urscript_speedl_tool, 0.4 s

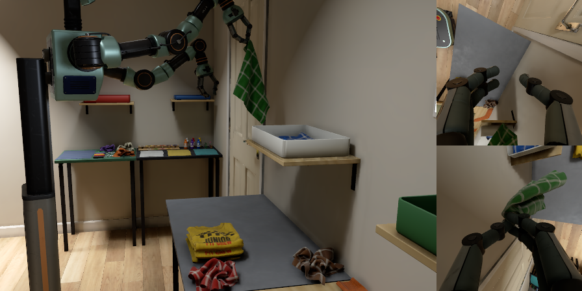R 118 -148 1685, 52 85 8, -84 52 -13, 0, tips 0 -4 144, 12 4 146, -12 4 147. L -39 91 1954, 26 97 0, 81 -21 55, 31, tips 0 25 145, 12 -23 146, -12 -24 147. Base. Camera 1413, 0 18 98, 100 -1 0

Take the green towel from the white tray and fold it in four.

speedl(in_tool([0.006, 0.000, 0.000, 0.00, 0.00, 0.00]), a=5) # right
rq_move(255) # right
set_thumb([0.000, 0.000, 0.000]) # right
set_index([0.000, 0.000, 0.000]) # right
set_middle([0.000, 0.000, 0.000]) # right
speedl(in_tool([-0.005, -0.002, -0.001, 0.00, 0.00, 0.00]), a=5) # left
rq_move(192) # left
set_thumb([0.000, 0.000, 0.000]) # left
set_index([0.000, 0.000, 0.000]) # left
set_middle([0.000, 0.000, 0.000]) # left
set_base([0.000, 0.000, 0.000])
